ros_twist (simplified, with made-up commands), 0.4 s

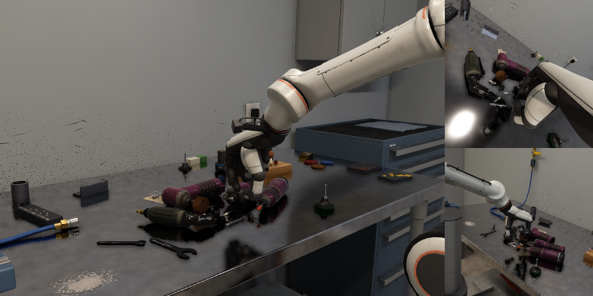R 189 -455 57, -1 -11 -99, 7 -99 10, 12, tips 24 42 155, 25 88 157, 9 62 105, -14 57 94, -31 55 84. Camera 586 364 347, -38 -90 -19, -92 39 1

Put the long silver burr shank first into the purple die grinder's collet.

twist: {linear: {x: 0.010, y: 0.037, z: -0.006}, angular: {x: 0.06, y: -0.02, z: 0.41}}
gripper: {position: 0.008}
thumb: {thumb_x: 0.000, thumb_y: 0.003, thumb_z: -0.001}
index: {index_x: 0.001, index_y: -0.003, index_z: -0.002}
middle: {middle_x: 0.000, middle_y: -0.001, middle_z: 0.002}
ring: {ring_x: 0.000, ring_y: 0.000, ring_z: 0.000}
little: {little_x: 0.000, little_y: 0.000, little_z: 0.000}
